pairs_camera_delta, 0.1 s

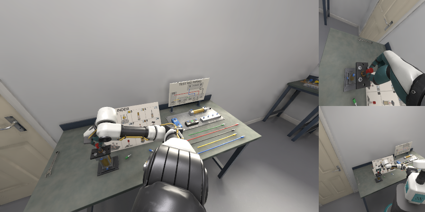R -326 203 557, -2 82 57, -98 -13 15, 6, tips 15 31 124, 16 61 126, 7 45 63, -10 43 56, -22 42 51. Base. Head -74 35. Camera 1564, 0 -82 -57

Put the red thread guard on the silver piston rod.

position x=+0 y=+1 z=+1 rotation rx=-0.1 ry=+0.1 rz=+0.0 grip=+5 thumb thumb_x=+0 thumb_y=-4 thumb_z=+0 index index_x=+0 index_y=+4 index_z=-1 middle middle_x=+0 middle_y=+0 middle_z=+0 ring ring_x=+0 ring_y=+0 ring_z=+0 little little_x=+0 little_y=+0 little_z=+0 | base forward=+0 left=+0 turn_left=+0.0 | head pan=+0.1 tilt=+0.0
